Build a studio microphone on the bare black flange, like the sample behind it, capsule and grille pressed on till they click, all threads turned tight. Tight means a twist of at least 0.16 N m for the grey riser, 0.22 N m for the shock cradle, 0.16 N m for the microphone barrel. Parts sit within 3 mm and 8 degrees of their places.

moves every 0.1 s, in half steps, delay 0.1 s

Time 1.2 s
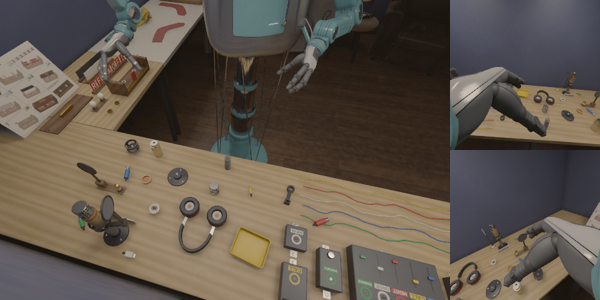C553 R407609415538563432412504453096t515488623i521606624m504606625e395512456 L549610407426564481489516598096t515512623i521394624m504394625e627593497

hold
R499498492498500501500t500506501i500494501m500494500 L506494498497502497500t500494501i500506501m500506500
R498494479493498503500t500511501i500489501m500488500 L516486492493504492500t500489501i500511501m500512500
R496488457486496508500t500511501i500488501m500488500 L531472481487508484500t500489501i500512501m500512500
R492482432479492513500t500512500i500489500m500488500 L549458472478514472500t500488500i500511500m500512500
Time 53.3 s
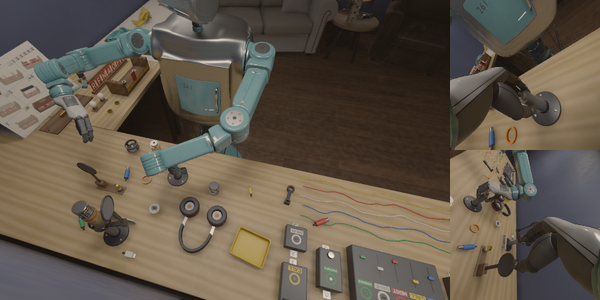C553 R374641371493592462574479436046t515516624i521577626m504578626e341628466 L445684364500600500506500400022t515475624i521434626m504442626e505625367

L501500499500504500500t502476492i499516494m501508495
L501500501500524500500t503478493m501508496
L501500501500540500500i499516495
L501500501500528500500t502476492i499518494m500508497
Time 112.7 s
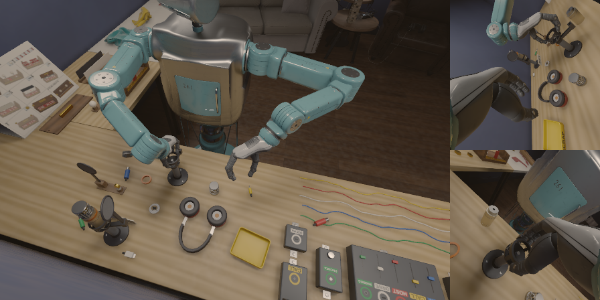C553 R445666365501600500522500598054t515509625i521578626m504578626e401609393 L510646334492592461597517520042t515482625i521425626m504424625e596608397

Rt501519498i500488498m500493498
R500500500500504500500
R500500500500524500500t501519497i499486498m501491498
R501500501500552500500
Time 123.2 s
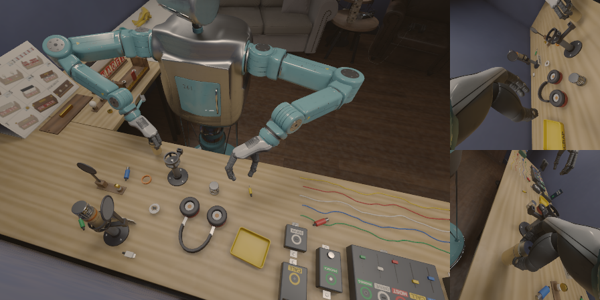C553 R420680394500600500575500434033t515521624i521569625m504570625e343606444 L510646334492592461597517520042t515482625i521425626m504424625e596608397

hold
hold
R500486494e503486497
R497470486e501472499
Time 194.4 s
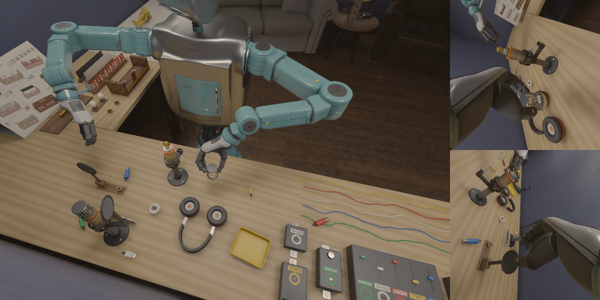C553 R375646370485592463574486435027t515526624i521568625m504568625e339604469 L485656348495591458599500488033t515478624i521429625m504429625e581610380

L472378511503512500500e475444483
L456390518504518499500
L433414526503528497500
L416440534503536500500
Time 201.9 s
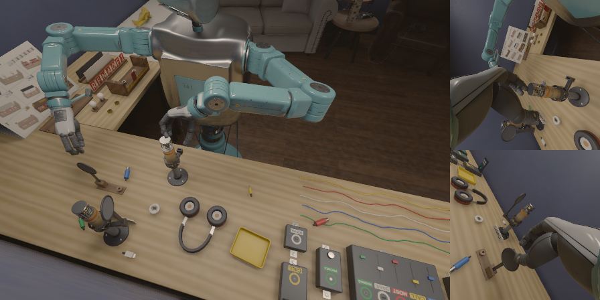C553 R371646360505598482520481404022t515529624i521566626m504566625e339601460 L461631358475592469588508453052t515487624i521419625m504420625e562600368

R486500469523554475500e512482452 L618502443504452504500
R490500476517538483500 L618504443503452503500
R495500486510524490500 L614508445503452503500
R497500494504510496500 L607520449501456504500
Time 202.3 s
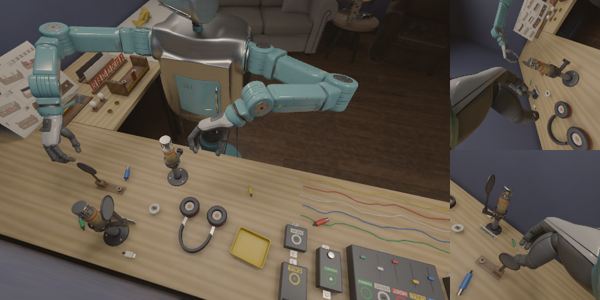C553 R368646353519598494480497402023t515528624i521566626m504566625e342597450 L486631346483592465598513486052t515487624i521419625m504420625e583602382

R499500499 L595532454500460503500
R500500500500500500500 L573548465499470501500
L548556475499480501500
L526550486499490501500
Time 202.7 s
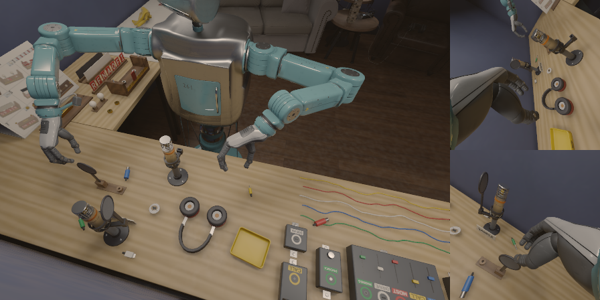C553 R368646353520598495475500403023t515528624i521566626m504566625e342597449 L506637336491592462598516515052t515487624i521419625m504420625e594606395

L509538494500496500500
L500520500
hold
hold
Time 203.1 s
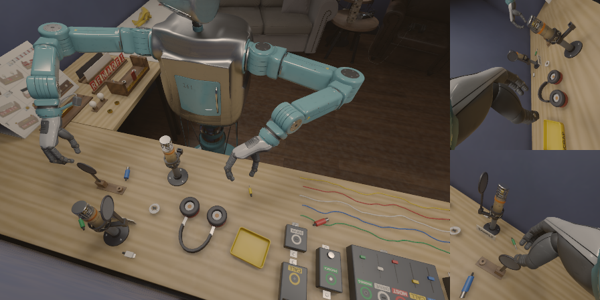C553 R368646353520598495475500403023t515528624i521566626m504566625e342597449 L510646334492592462597517520052t515487624i521419625m504420625e595608397

hold
R500514500
R500532500
R500552500
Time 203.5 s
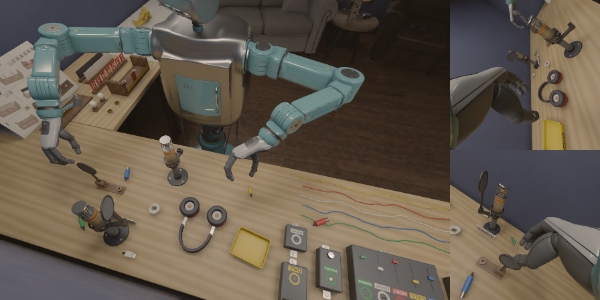C553 R368648353520598495475500403023t515528624i521566626m504566625e342597449 L510646334492592462597516519052t515487624i521419625m504420625e595608397

R500564500
R500562500
R500550500
R500532500
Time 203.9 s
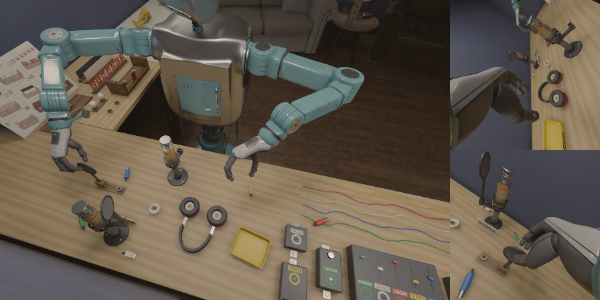C553 R368660353520598495475500403023t515528624i521566626m504566625e342601448 L510646334492592462597516519052t515487624i521419625m504420625e595608397

R500516500e501496496
R500506500e501496496
hold
hold
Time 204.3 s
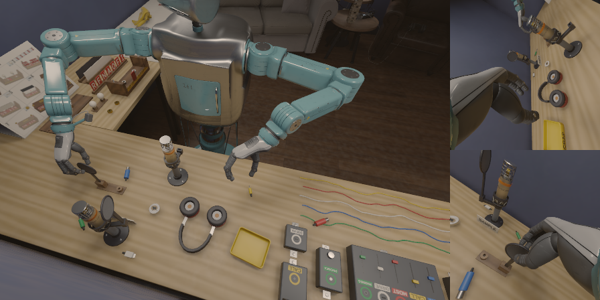C553 R368663353520598494475500403023t515528624i521566626m504566625e342602447 L510646334492592462597516519052t515487624i521419625m504420625e595608397

R500500500
Rt500503500i500496500m500497500
Rt500505500i500494500m500495500
Ri500494500m500495500
Rt500504500i500494500m500495500
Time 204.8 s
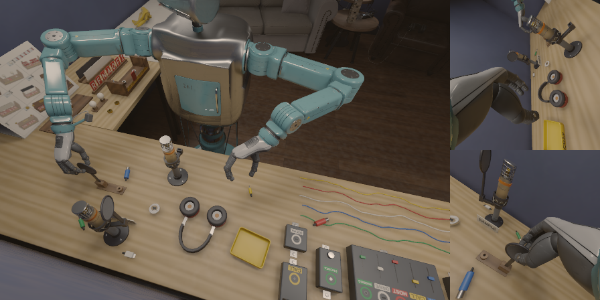C553 R368664353520598494475500403016t515531624i521562626m504563625e342602447 L510646334492592462597516519052t515487624i521419625m504420625e595608397

Rt500504500i500494500m500495500
Rt500504500i500493500m500495500
Rt500504500i500493500m500495500
Rt500504500m500495500
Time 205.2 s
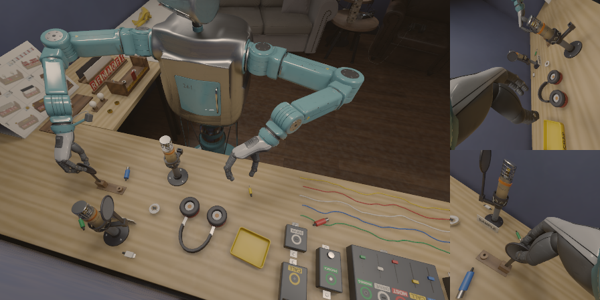C553 R368664353520598494475500403005t516535624i521555626m504557626e342602447 L510646334492592462597516519052t515487624i521419625m504420625e595608397

Rt500499500i500498499m500494500
Rt500504498i500495498m500499499
Rt500509497i499493498
Rt500511497
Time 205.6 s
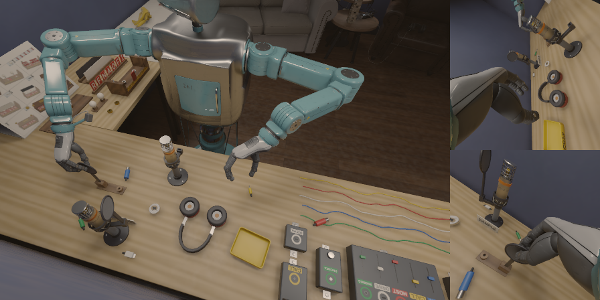C553 R368664353520598495475500403003t515535625i521552626m504553625e342602447 L510646334492592462597516519052t515487624i521419625m504420625e595608397

R500498500m500499499
R500486500m500498499
R500470500t501509497i500493497
R500450500
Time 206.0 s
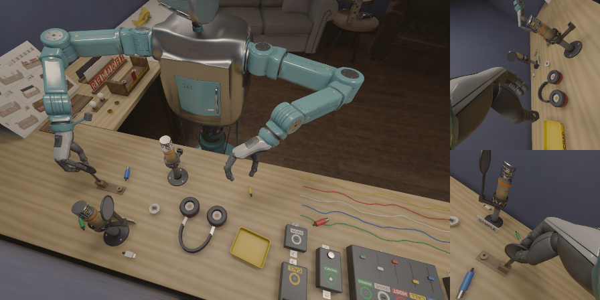C553 R368662353520598495475500403002t515536624i521552626m504554625e342602447 L510646334492592462597516519052t515487624i521419625m504420625e595608397

R500436500
R500442500
R500458500
R500480500
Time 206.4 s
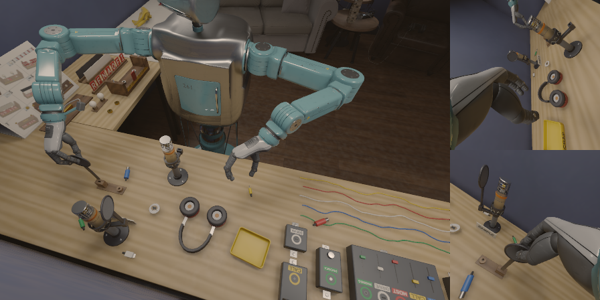C553 R368650353520598494475500403002t515536624i521552626m504554625e342599449 L510646334492592461597516519052t515487624i521419625m504420625e595608397

hold
hold
hold
Rt502508498i499496499
hold
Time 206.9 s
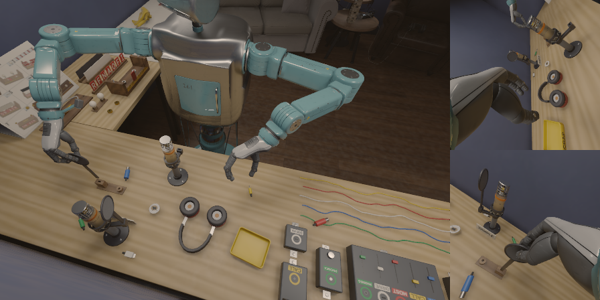C553 R368649353520598494475500403002t515536624i521552626m504554625e342598449 L510646334492592462597516519052t515487624i521419625m504420625e595608397

hold
Rt501508498i500494498
Rt500507498
Ri500495498
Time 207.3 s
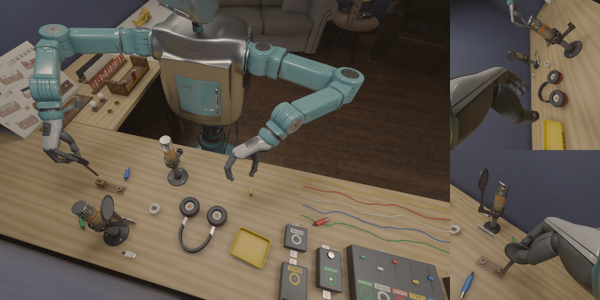C553 R368649353520598494475500403002t516537624i521553626m504554625e342598449 L510646334492592462597516519052t515487624i521419625m504420625e595608397

hold
hold
hold
R510494504
